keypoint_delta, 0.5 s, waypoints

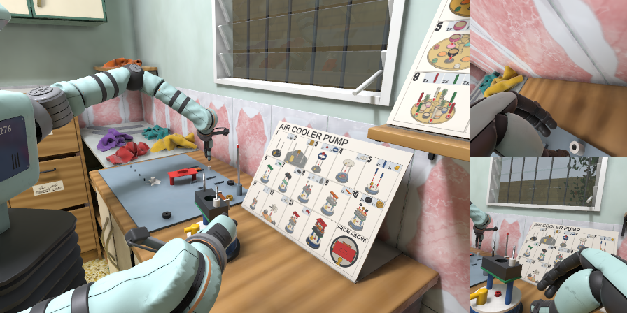R -46 300 453, -25 66 71, 70 -39 60, 12, tips 13 27 105, 18 51 106, 4 52 105. L -112 396 1191, 1 100 0, 16 0 -99, 28, tips 12 -19 105, 18 -60 105, 4 -59 105. Base. Camera 464, 0 32 95, 100 1 0

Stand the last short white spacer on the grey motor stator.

R500500500497502497503498502t500499500i500500500m499499500 L504544502498501494498501503t500500500i500501500m500500500
